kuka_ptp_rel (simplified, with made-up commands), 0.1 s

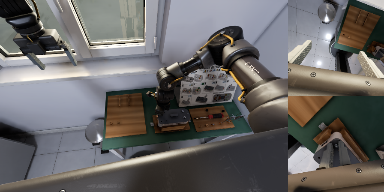R joints 84 19 -126 108 -55 -16 -64, 418 -166 130, 0 0 -100, 87 -50 0, 14. L joints 127 29 -119 100 -75 29 157, 531 253 481, 0 0 -100, 0 -100 0, 110. Torso joints 897. Base. Camera 119 -12 800, 54 -10 -84, -18 -98 0

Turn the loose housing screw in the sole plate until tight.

R: PTP_REL {A1 0.04, A2 -0.15, A3 -0.03, A4 -0.18, A5 -0.01, A6 0.18, A7 -12.33}
